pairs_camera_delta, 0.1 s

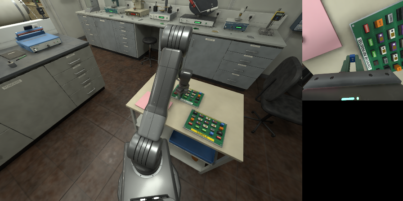R 240 -27 911, 0 67 75, 76 -48 43, 15. Base. Camera 737, 0 -66 -75

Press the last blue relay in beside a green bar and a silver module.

position x=+58 y=-7 z=+8 rotation rx=+0.2 ry=-5.9 rz=-6.8 grip=-15 | base forward=+0 left=+0 turn_left=+0.0
